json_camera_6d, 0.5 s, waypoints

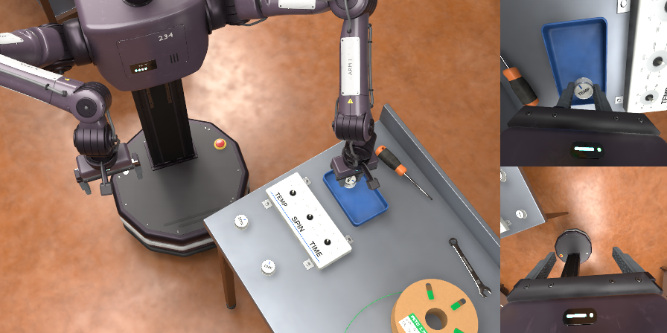R -314 34 1571, 1 44 90, -95 29 -13, 110. L 265 34 1827, 1 44 90, -95 29 -13, 36. Base. Camera 1713, -1 -44 -90
{"right": {"position": [-0.314, 0.034, 1.571], "rotation": [0.316, 0.853, -0.416, -0.949, 0.287, -0.133], "gripper": 0.110}, "left": {"position": [0.265, 0.034, 1.827], "rotation": [0.316, 0.853, -0.416, -0.949, 0.287, -0.132], "gripper": 0.036}, "base": [0.000, 0.000, 0.000]}

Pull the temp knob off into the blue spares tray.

{"right": {"position": [-0.315, 0.034, 1.571], "rotation": [0.317, 0.852, -0.416, -0.948, 0.288, -0.133], "gripper": 0.110}, "left": {"position": [0.274, 0.047, 1.857], "rotation": [0.318, 0.852, -0.416, -0.948, 0.289, -0.133], "gripper": 0.000}, "base": [0.000, 0.000, 0.000]}
